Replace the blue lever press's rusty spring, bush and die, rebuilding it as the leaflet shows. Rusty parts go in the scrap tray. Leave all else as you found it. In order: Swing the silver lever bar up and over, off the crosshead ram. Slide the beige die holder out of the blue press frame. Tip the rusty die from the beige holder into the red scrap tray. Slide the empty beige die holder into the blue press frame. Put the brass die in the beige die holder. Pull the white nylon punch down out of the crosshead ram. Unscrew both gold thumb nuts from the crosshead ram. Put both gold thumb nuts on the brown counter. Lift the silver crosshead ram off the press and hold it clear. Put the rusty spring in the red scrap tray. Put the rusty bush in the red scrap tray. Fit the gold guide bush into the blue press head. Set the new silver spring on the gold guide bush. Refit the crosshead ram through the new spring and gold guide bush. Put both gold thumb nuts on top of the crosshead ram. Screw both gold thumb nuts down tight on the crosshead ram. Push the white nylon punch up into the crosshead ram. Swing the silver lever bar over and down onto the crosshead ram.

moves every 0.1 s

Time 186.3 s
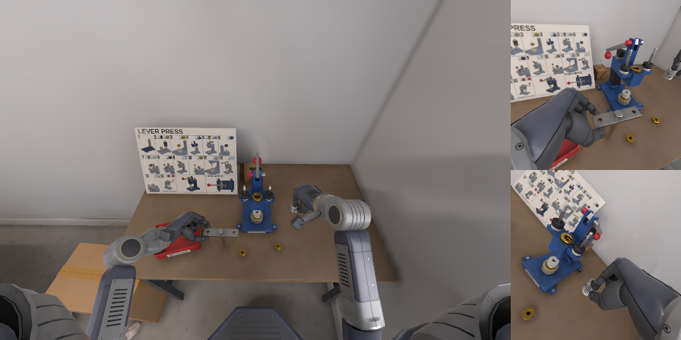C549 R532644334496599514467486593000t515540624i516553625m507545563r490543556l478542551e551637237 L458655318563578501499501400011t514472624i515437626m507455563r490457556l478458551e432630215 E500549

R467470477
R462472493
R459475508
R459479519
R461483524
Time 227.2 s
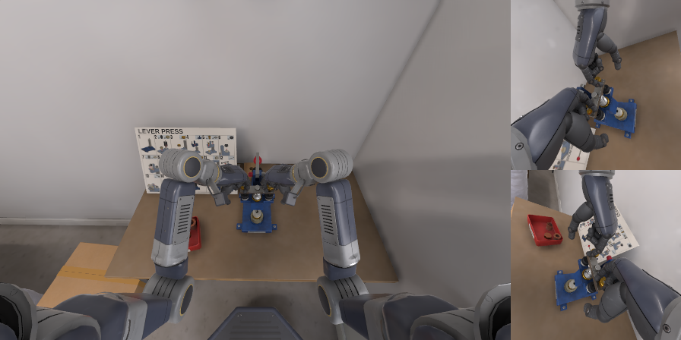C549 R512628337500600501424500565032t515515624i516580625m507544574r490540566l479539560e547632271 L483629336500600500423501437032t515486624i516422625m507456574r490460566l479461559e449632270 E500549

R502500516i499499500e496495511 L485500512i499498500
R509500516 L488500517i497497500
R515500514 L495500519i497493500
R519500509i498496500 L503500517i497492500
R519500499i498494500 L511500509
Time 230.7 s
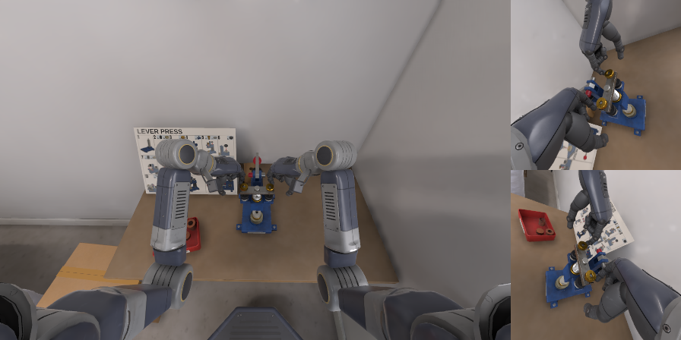C549 R517629344500600500424499565031t515515624i514578625m507544574r490540566l479539560e547630274 L478629344500600500423500437033t515486624i514418625m507456574r490460566l479461559e447630274 E500549

R499499498500500500500
hold
Ri500501501
R500499499 L500500500
hold
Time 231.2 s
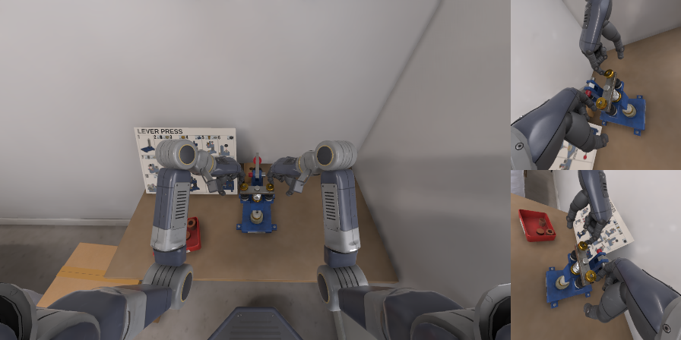C549 R517629344500600500424500565032t515515624i515579626m507544574r490540566l479539560e547630274 L478629344500600500423500436033t515486624i515420625m507456574r490460566l479461559e448630275 E500549

hold
hold
R504500495 L506499499
R508500490i500499499 L513499499
R505499485i501499499 L516499493
R499499482 L515499487
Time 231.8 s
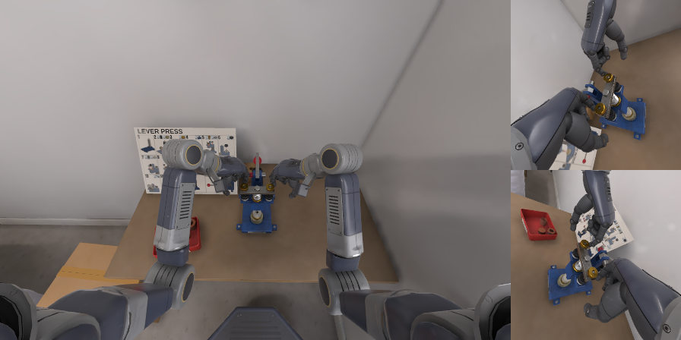C549 R520629341500600501424499566033t515515624i513582625m507544574r490540566l479539560e548631271 L482629343500600500423500436033t515486624i514419625m507456574r490460566l479461559e449630274 E500549

R490499481i502497500 L511500481
R483499481i503498500 L505499479i502504500
R479500488 L495499483i501505500
R480501499i501505501 L488500490i501503500
R487501508 L485501499i500501500
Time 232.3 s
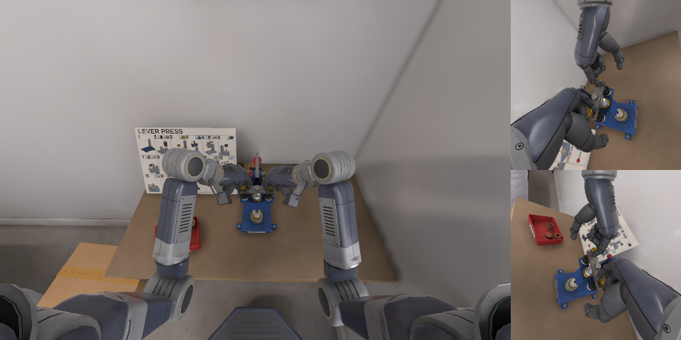C549 R513629335499600501424499565031t515515624i516577625m507544574r490540566l479539560e547632270 L484629336500600501423500437032t515486624i515421625m507456574r490460566l479461559e448632270 E500549

R495500513i499502501 L485501505i499499500
R503499516 L486500512
R509500516i499500500 L487500518
R515500515 L493501520i497493501
R519501510i498497499 L502501517i498492501
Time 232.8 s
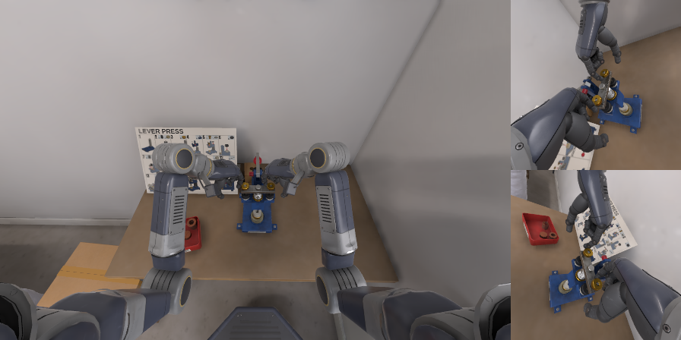C549 R514629343500600500424500565034t515515624i516584626m507544574r490540566l479539560e547630275 L478629342501600500423501437032t515486624i515422625m507456574r490460566l479461559e448631274 E500549

R519500500 L511499509i500498500
R514499490i499496500 L516498500i501501500
R506498483i500499500 L516498492
R498499481 L513499487
R490500483 L510500482
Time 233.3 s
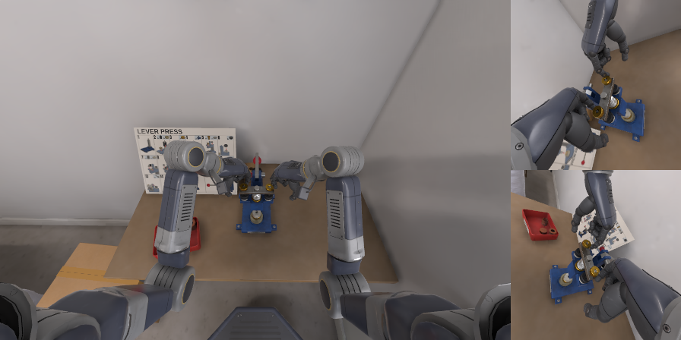C549 R519629339499600501425499566031t515515624i513578625m507544574r490540566l479539560e548632270 L484629342500600500423500436034t515486624i514416626m507456574r490460566l479461559e448630273 E500549

R483500484i502501500 L505500480i501505499
R480500489i502505501 L496500483i501506499
R481500498i501507501 L489500489i501505499
R487501508 L484500498i500501500
R494500514i499500500 L484500506i500499500
